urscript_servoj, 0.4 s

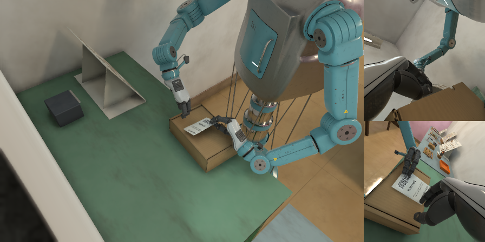R joints 64 4 -76 67 87 -63 -46, 432 89 132, -5 -1 -100, -16 99 -1, 25, tips 15 26 125, 21 67 125, 4 67 125. L joints -14 28 -11 84 -28 68 46, 323 161 108, 51 -80 -32, -13 30 -95, 0, tips 16 -39 124, 22 -50 126, 4 -52 126. Torso joints 410. Base. Camera 639 766 849, -20 -64 -74, -96 27 2
servoj([1.1250, 0.0734, -1.3255, 1.1627, 1.5137, -1.0992, -0.8015]) # right
rq_move(187) # right
set_thumb([0.015, 0.026, 0.125]) # right
set_index([0.021, 0.067, 0.125]) # right
set_middle([0.004, 0.067, 0.125]) # right
servoj([-0.2388, 0.4807, -0.1934, 1.4661, -0.4941, 1.1828, 0.7986]) # left
rq_move(255) # left
set_thumb([0.016, -0.039, 0.124]) # left
set_index([0.022, -0.050, 0.126]) # left
set_middle([0.004, -0.052, 0.126]) # left
set_torso([0.410])
set_base([0.000, 0.000, 0.0000])

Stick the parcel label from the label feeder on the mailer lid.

servoj([1.1175, 0.0196, -1.3362, 1.1232, 1.4934, -1.0820, -0.7875]) # right
set_index([0.021, 0.066, 0.125]) # right
set_middle([0.004, 0.066, 0.125]) # right
servoj([-0.2392, 0.4821, -0.1927, 1.4663, -0.4940, 1.1820, 0.7993]) # left
set_thumb([0.017, -0.046, 0.122]) # left
set_index([0.021, -0.045, 0.123]) # left
set_middle([0.004, -0.051, 0.124]) # left
set_base([0.000, 0.000, 0.0001])
